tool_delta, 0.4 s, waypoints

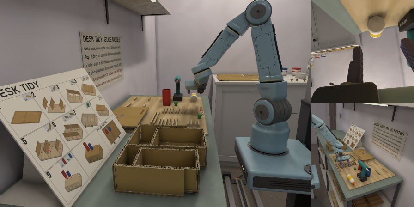R 239 260 1183, 12 67 73, -99 1 15, 54. Base. Camera 1205, -1 26 96, 100 3 0

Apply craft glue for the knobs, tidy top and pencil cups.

R447502579499482500500
